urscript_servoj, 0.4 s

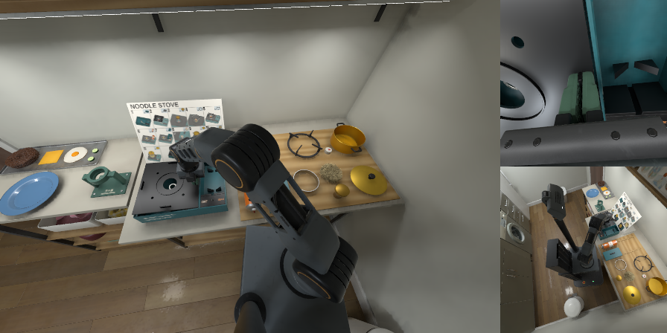R joints -54 42 88 5 48 39, 354 431 93, -3 6 -100, 21 -98 -6, 4. Torso joints 478. Base. Camera 12 172 715, 57 4 -82, 7 -100 0
servoj([-0.9490, 0.7334, 1.5407, 0.0841, 0.8408, 0.6856])
rq_move(245)
set_torso([0.478])
set_base([0.000, 0.000, 0.0000])

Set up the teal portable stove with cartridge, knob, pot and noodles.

servoj([-0.9568, 0.7346, 1.5499, 0.0394, 0.8192, 0.7243])
rq_move(255)
